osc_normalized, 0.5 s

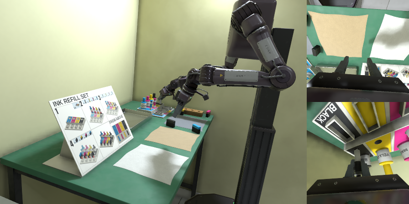R 588 -378 79, 60 -36 -71, 51 86 0, 16. L 319 252 171, 34 -3 -94, 8 100 0, 55. Base. Camera 106 1344 499, 29 -93 -25, -94 -32 9

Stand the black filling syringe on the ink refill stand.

[-0.007, 0.005, -0.016, 0.000, 0.000, 0.000, 0.79, 0.000, 0.000, 0.000, 0.000, 0.000, 0.000, 0.01, 0.000, 0.000, 0.000]
